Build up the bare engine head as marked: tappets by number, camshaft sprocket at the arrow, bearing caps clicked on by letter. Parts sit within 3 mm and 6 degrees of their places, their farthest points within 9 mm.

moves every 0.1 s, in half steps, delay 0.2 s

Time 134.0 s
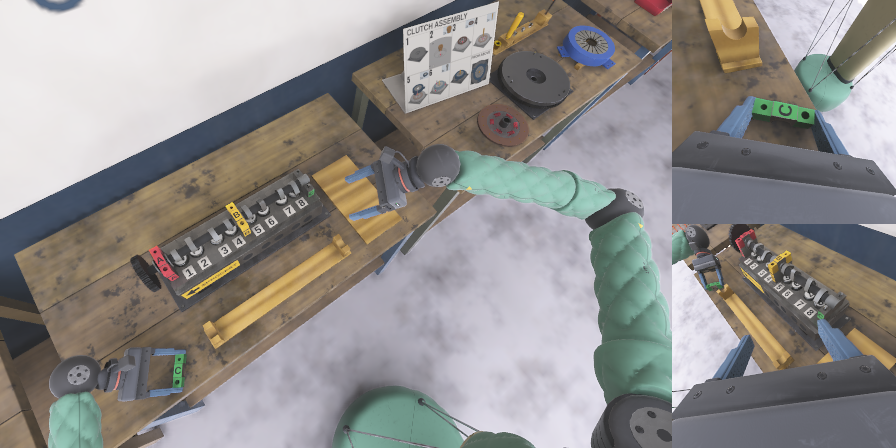C566 R520686342422562494491499600090e686682336 L421746248581558507508500400076e417714124

L517430527500498500500
L530418548500494500500
R504498499 L540422564499492498500
L548428576499490498500
L552434582500488500500
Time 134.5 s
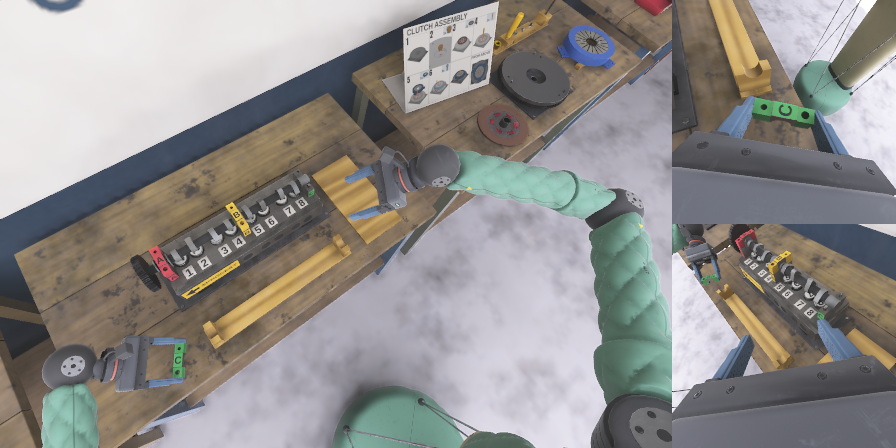C566 R520686342422562494491499600090e686682336 L425732255580559509511500401076e416712128

L553442584500486500500
L555446588502486499500
L555448590502486499500
L553454589500486500500
L555458590500486500500
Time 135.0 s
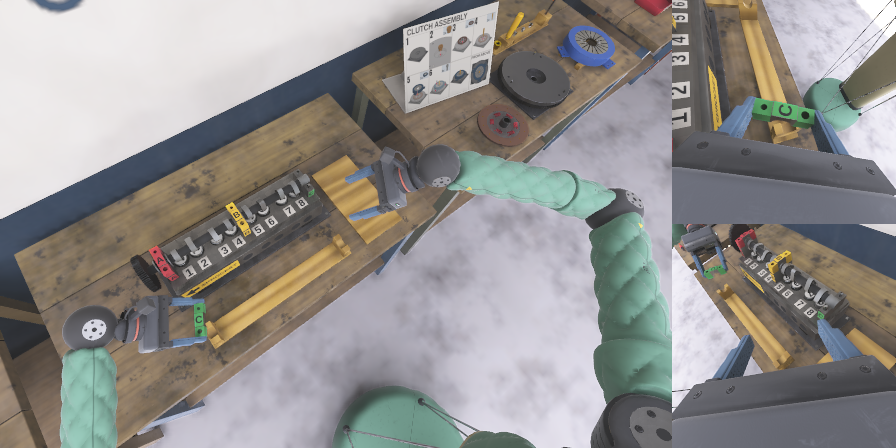C566 R521686342422562494491499600090e686682336 L439717277579558517521500402076e415713145

L555460590502486499500
L556460592502486499500
L553462589501486502500
L553464591501486502500
L556466592502486499500e518494588
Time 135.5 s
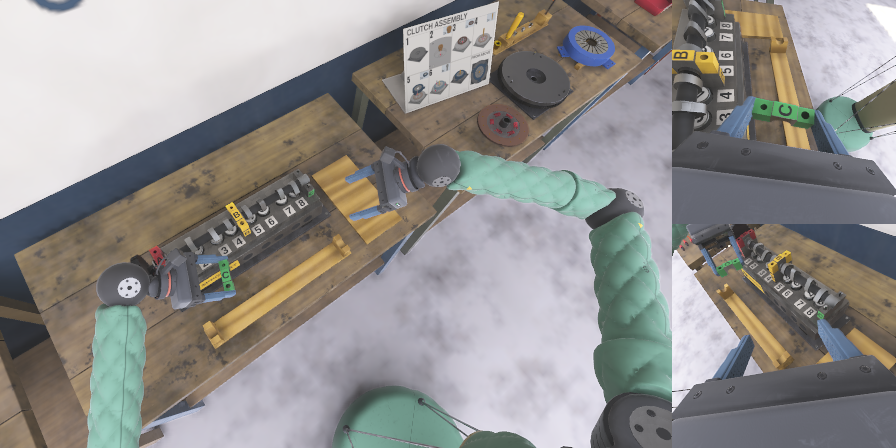C566 R521686342422562494491499600090e686681336 L454706304576559527534500406076e418714169

L556470592502486499500
L555472594500484500500
L558474595500484500500
L556476592502486499500
L554478593502486499500
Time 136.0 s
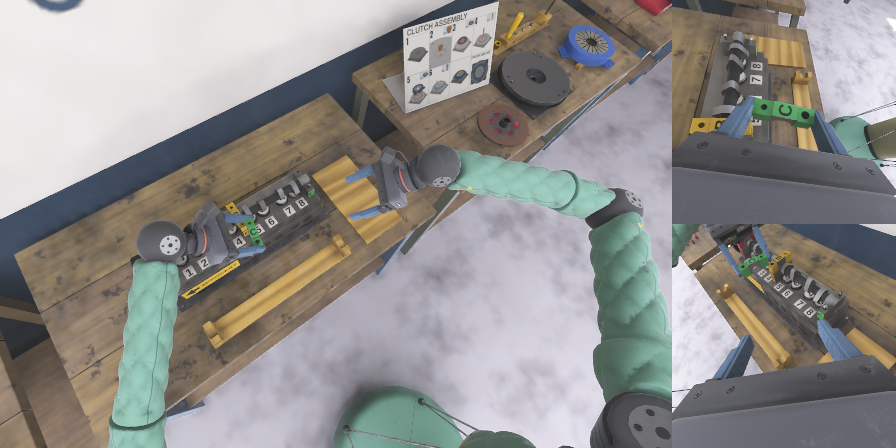C566 R521686343422562494491499600090e686682336 L469699329572559537546499411076e423712191

L555482594501486502500
L556486596501486502500
L555490594502486499500
L553500591502488499500
L551508585500490500500e548486576
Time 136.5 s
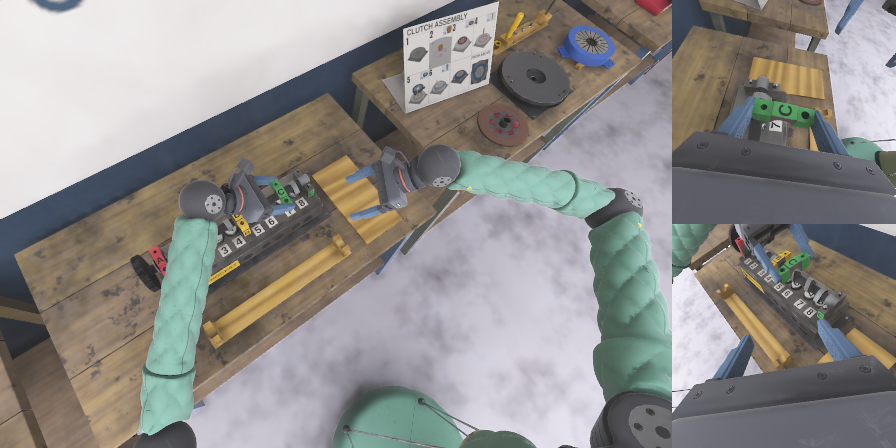C566 R521686343422562494491499600090e686682336 L482695352568559544555500416076e431709208

L543522571
L531530550503496501500
L517538526
L505536507
L499524498500500500500
